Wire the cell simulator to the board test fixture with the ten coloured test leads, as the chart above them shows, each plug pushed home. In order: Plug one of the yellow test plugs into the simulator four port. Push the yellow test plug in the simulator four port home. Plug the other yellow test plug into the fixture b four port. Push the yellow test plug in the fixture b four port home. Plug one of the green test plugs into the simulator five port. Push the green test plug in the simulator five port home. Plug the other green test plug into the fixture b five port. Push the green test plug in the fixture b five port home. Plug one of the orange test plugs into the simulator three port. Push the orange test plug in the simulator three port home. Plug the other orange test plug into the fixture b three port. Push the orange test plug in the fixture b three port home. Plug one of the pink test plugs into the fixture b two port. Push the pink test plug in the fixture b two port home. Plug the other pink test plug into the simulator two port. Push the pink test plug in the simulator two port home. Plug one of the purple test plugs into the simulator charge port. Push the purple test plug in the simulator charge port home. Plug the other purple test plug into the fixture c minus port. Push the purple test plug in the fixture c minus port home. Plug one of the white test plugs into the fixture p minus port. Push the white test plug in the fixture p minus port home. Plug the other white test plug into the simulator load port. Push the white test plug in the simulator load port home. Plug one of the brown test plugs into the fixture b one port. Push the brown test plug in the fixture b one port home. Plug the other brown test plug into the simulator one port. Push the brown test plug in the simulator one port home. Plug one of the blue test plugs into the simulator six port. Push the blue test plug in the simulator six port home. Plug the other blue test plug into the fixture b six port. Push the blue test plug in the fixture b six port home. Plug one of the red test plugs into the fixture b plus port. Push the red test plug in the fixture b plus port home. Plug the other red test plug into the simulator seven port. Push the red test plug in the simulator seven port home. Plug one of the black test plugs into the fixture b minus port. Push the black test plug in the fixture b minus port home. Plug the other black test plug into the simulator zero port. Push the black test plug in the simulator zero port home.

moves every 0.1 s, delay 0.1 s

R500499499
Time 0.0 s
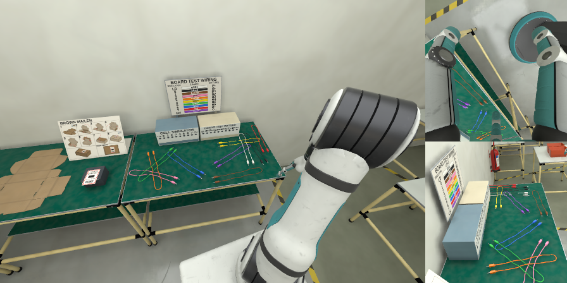C543 R599667364500600500406500467158t500410647i585472647m553573647r447573647l415472647e553540300

B502501499
B509505497
B517510495
B526515492
R496500502 B534520490
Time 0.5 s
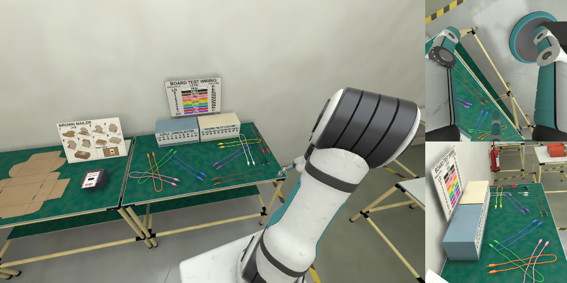C543 R599667364500600500406500467158t500410647i585472647m553573647r447573647l415472647e552540301

B540523487
B545526486
B549528485
B552529484
B552529483
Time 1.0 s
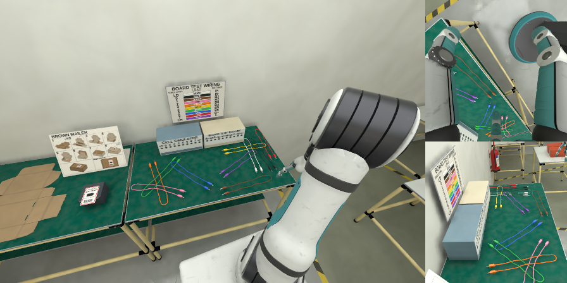C543 R599667364500600500406500467158t500410647i585472647m553573647r447573647l415472647e553540301

B552529483
B550528484
B546526486
B540524487
B534520489
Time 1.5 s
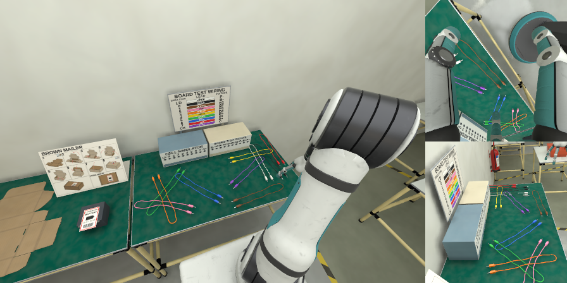C543 R599667364500600500406500467158t500410647i585472647m553573647r447573647l415472647e554540299

B527516491
B520511494
B511506497
hold
hold
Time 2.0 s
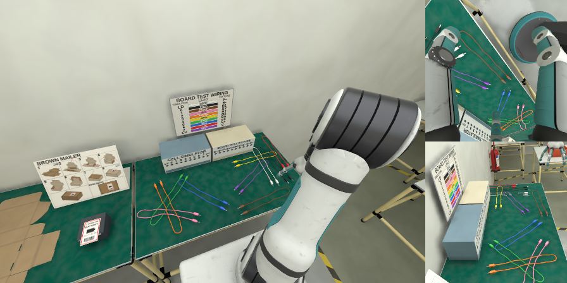C543 R600667363500600500406500467158t500410647i585472647m553573647r447573647l415472647e554540299

hold
hold
hold
R499501499
R500506499e500506499
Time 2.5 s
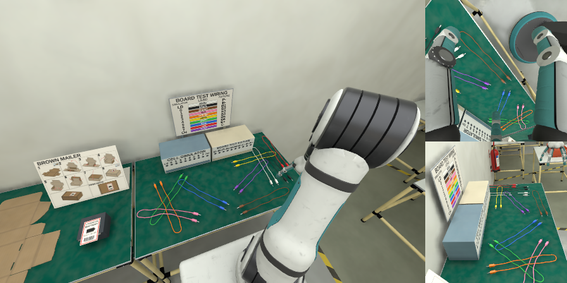C543 R599668364500600500406500467158t500410647i585472647m553573647r447573647l415472647e554540300

R500513499e500515499
R500520499e500521500
R500525499e501522502
R500525499e502522502
R500522499e501521501
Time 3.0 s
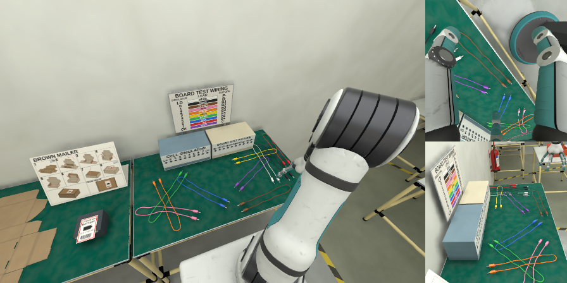C543 R599669364500600500406500467158t500410647i585472647m553573647r447573647l415472647e554540301

R500519499e500520500
R500519499e500520500
R500519500e499520499
R499520500e500521500
R499517499e499520499
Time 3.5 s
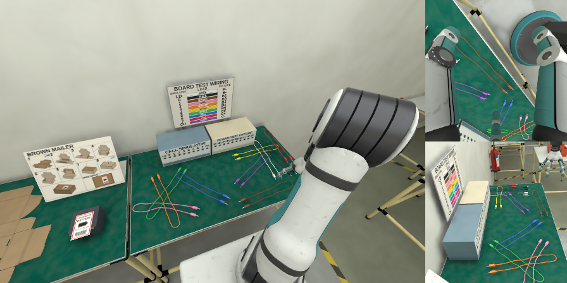C543 R599669364500600500406500467158t500410647i585472647m553573647r447573647l415472647e554540301

R500512499e497517496
hold
hold
hold
hold
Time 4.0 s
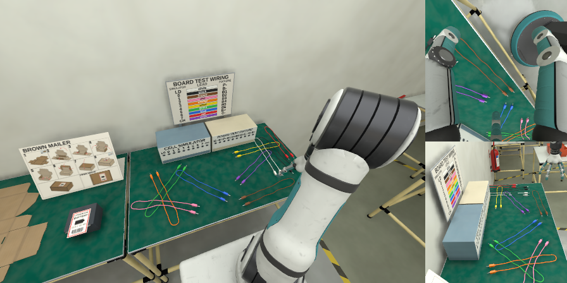C543 R599667364500600500406500467158t500410647i585472647m553573647r447573647l415472647e553540300

hold
Rt500501501i499500500m500499500r500499500l501500500
Rt500521507i492503504m495493504r505494504l508504504
Rt500554510i472511509m482476509r519476509l528513509
Rt500581500i452520509m469458509r533459509l548521509
Rt500593475i450520505m468457505r533458505l550521505
